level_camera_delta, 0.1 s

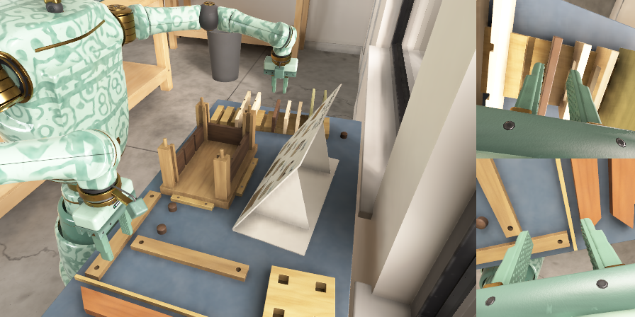R -232 527 434, 0 100 -1, -31 -1 -95, 56. L 153 547 1157, 4 98 21, 98 1 -22, 27. Base. Camera 682, 0 60 80, 100 0 0

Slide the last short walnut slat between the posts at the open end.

R500500500 L500508501500500500500
